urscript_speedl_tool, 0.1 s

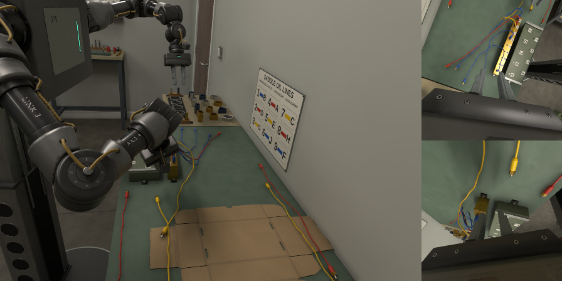R -120 492 784, 2 85 52, -82 31 -49, 27. L -111 312 1182, 15 91 -38, -93 0 -36, 27. Base. Camera 1496, 4 44 90, 100 -9 0

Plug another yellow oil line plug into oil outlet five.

speedl(in_tool([0.156, 0.067, -0.060, -0.33, 0.03, 1.05]), a=5) # right
rq_move(193) # right
speedl(in_tool([0.000, 0.000, 0.000, 0.00, 0.00, 0.00]), a=5) # left
rq_move(192) # left
set_base([0.000, 0.000, 0.00])
